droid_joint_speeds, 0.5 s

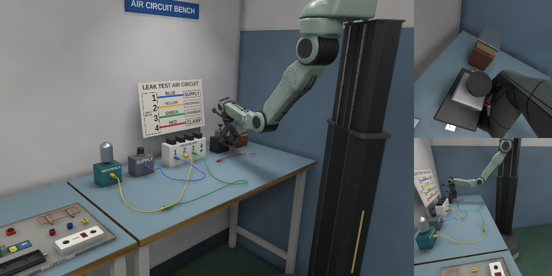R joints 69 33 67 -17 -95 86, 275 -604 861, 33 8 -94, -85 -41 -33, 5, tips 21 39 129, 24 72 130, 8 53 85, -14 49 75. Torso joints 702. Base. Camera 616 1113 1413, -13 -95 -28, -99 12 3

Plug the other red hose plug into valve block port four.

[0.02, -0.05, 0.18, 0.00, -0.11, -0.07, 0.89, -0.001, -0.001, -0.001, -0.001, 0.002, 0.000, 0.000, -0.002, 0.003, 0.000, -0.003, 0.006, 0.000, 0.000, 0.000, 0.000]
